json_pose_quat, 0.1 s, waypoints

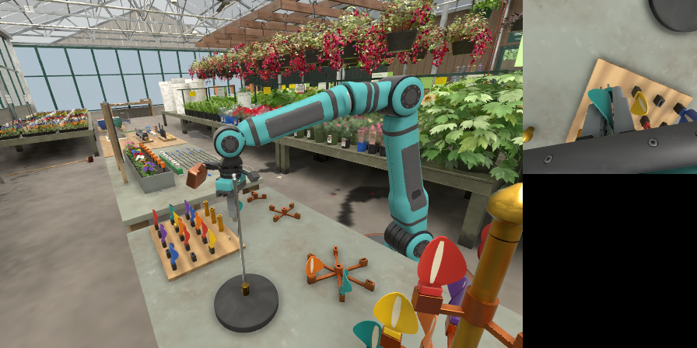R 604 -451 141, 4 1 -100, 96 27 4, 9. Base. Camera 1072 18 509, -75 -56 -35, -58 81 -5
{"arm": {"position": [0.604, -0.451, 0.141], "rotation": [0.016, 0.604, 0.797, 0.016], "gripper": 0.009}, "base": [0.000, 0.000, 0.000]}

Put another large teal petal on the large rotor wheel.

{"arm": {"position": [0.569, -0.361, 0.126], "rotation": [0.011, 0.507, 0.862, 0.019], "gripper": 0.000}}
